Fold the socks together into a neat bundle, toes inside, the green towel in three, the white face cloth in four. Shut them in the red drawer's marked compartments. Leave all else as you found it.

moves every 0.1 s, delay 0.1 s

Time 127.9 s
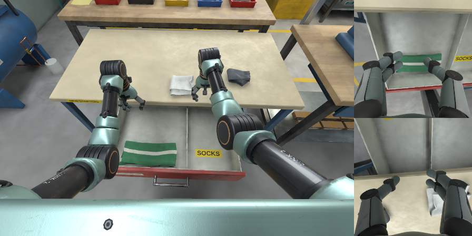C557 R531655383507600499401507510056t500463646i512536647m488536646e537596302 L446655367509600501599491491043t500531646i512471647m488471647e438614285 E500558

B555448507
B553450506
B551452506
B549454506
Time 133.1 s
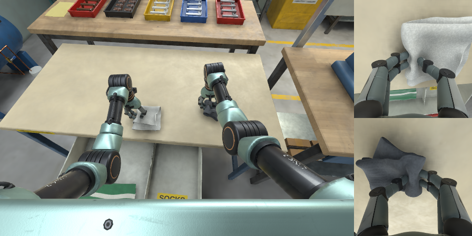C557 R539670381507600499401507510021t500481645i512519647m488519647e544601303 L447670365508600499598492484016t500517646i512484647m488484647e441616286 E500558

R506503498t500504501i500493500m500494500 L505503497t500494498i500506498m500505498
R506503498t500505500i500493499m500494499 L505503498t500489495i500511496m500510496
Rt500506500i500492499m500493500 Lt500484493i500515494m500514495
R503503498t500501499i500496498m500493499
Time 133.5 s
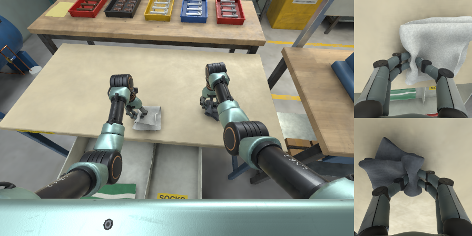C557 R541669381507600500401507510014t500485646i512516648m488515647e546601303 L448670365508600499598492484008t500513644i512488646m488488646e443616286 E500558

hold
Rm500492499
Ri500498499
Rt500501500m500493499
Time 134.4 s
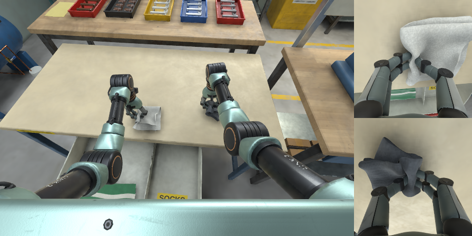C557 R541669381507600499401507510008t500485644i512512646m488509647e546601302 L448670365507600499598492484006t500512644i512490646m488489646e443616286 E500558

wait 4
R507487498 L507487497
R512471496501501500500 L513471496500500499500
R515461493502504501500 L517459496500500497500
R512459486503508502500 L517456495501499496500
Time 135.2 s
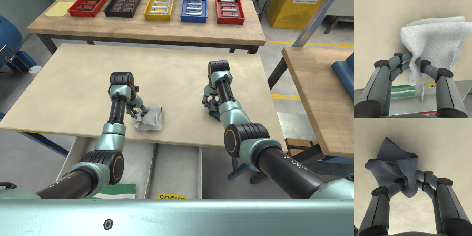C557 R543664380507600500401507510007t500486644i512511646m488509647e547603300 L451665363508600499598492484005t500512644i512490646m488489646e445616284 E500558

R506463475504518504500 L517462493503498495500t500486494
R500471465506527506500 L516471492505497493500
R496478459507533509500 L515478492506496492500
R493482457508535511500 L514481493506496492500
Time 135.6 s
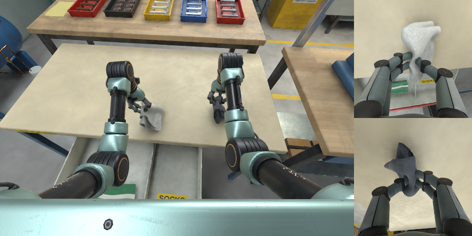C557 R546650371502600505406500533006t500487644i512511645m488509647e547612290 L457650361515599503598485486005t500512645i512490646m488489646e448617283 E500558

R492485457508535513500 L514484493506496491500
R493487458507533514500 L513486493506496491500
R493486459506533516500 L512486493506496491500
R492485457504534517500 L513486493506496490500
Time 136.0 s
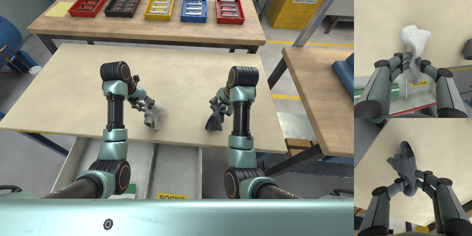C557 R543643354491598519434480572006t500487644i512510645m488509647e547622272 L464643359526596513596475490005t500512645i512490646m488490646e449619279 E500558

R492485457502534518500 L513485493506496489500
R492486459500532518500 L513486493505496489500
R494488465499527516500 L511488494504496491500m500511496
R495490472498522513500 L509490496504497493500
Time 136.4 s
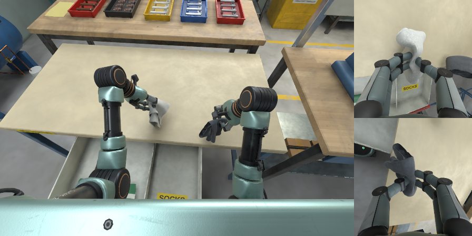C557 R540637338479593530480465592006t500487644i512510645m488509647e547627254 L469637357539589523592462493005t500512645i512491646m488490646e449622273 E500558

R497494483498513508500 L505493497i500511496
Rm500486494 L502497498501500498500t500485493
hold
hold
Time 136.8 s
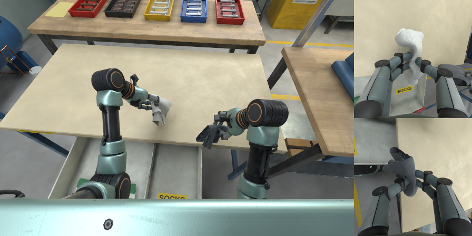C557 R538635330474590534504466594006t500487644i512510645m488509647e547628247 L472635357544586527590456493005t500512645i512491646m488490646e449623271 E500558

R500499499
R500499498500501500500
hold
B494500499
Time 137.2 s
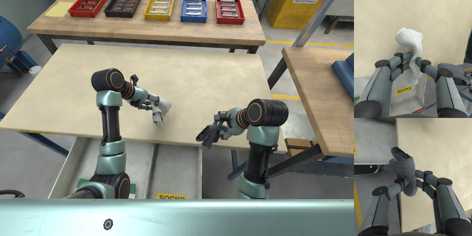C557 R538635330474591533504466594006t500487644i512510645m488509647e547628246 L472635356544586527590456493005t500512645i512491646m488490646e449623271 E500558

B482501496
B467502492
B453503488
B444503486
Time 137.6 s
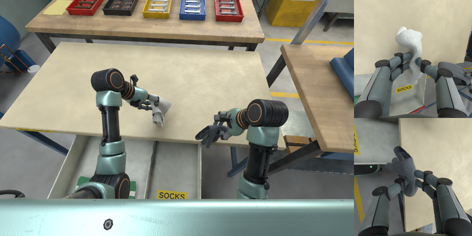C558 R538635329474591533504467594006t500487644i512510645m488509647e547628243 L472635355544586526590456494005t500512645i512491646m488490646e449623267 E500558

B437504485
B437504485
B441504485
B448503487
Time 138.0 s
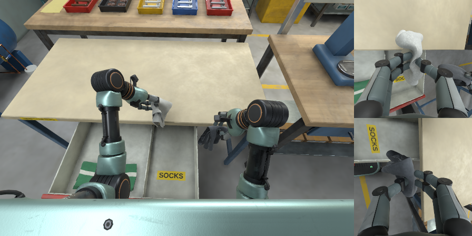C557 R538634330474590534504466594006t500487644i512510645m488509647e547628247 L472634356544586527590456493005t500512645i512491646m488491646e449623272 E500558

B459502490
L500500502 B472501493
B488501497
B498507499
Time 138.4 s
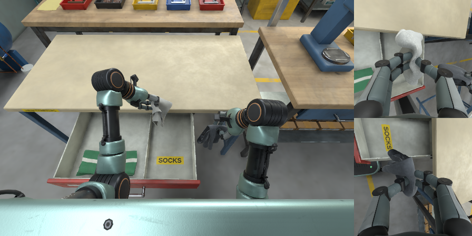C557 R538634331474590534504466594006t500487644i512510645m488509647e547628248 L472634357544586527590456493005t500512645i512491646m488491646e449623273 E500558

B501519500
B501534500
B500548501
B499556501
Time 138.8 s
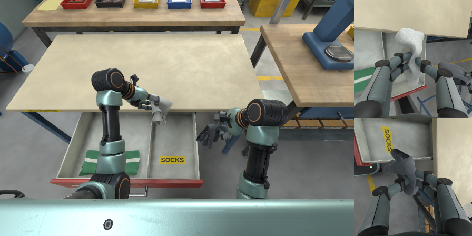C557 R537635330474591533505467594006t500487644i512510645m488509647e544628245 L471635356543586527590457494005t500512645i512491646m488491646e446623270 E500558

B499562500
B500563500
B500561500
B500551500
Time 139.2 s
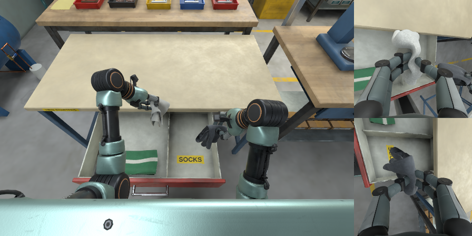C557 R538635330474591534504466594006t500487644i512510645m488509647e547628247 L472635357544586527590456493005t500512645i512491646m488491646e449623271 E500558

B500541500
B500527500
B500513500
hold
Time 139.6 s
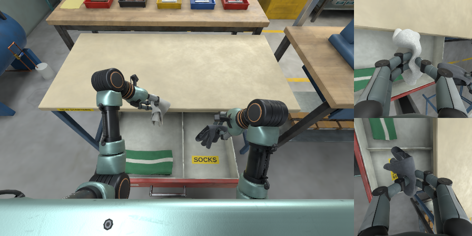C557 R539634330475591533504467594006t500487644i512510645m488509647e550628246 L473635356544585527589456493005t500512645i512491646m488491646e451623271 E500558

hold
hold
hold
hold
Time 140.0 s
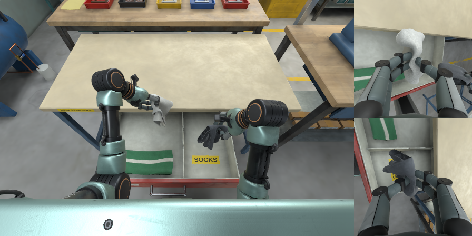C557 R538635330474591533505467594006t500487644i512510645m488509647e546628246 L472635356544586527590456493005t500512645i512491646m488491646e448623271 E500558

hold
hold
hold
hold
